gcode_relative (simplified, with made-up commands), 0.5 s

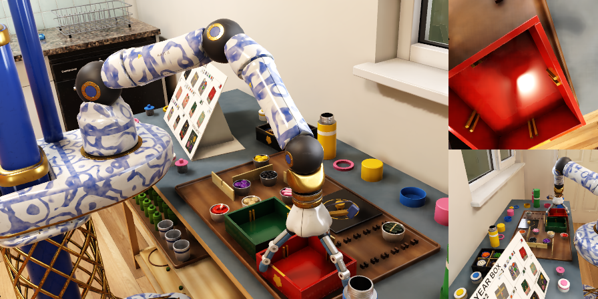R 315 -512 49, 0 -9 -100, -82 -56 5, 142, tips 0 -102 133, 88 51 134, -88 51 134. Base. Camera -184 -1175 725, 39 81 -43, 88 -47 -8

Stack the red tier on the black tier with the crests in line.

G91 G1 X0.1 Y-0.1 Z-7.4
M100 (thumb) 0.0 4.4 3.4
M100 (index) -3.8 -1.9 3.0
